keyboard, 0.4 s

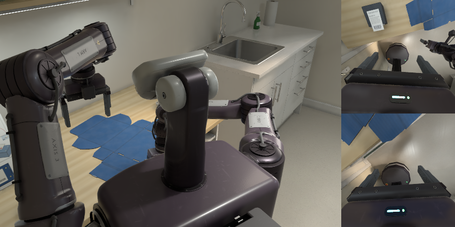R -25 794 932, -7 100 -3, 91 8 41, 110. L -237 471 813, 0 100 0, 85 0 53, 110. Base. Camera 850, 1 49 87, 100 -1 0

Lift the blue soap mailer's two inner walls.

R> d1 f1 w1 L> d1 w1 B 16 -59 3.7
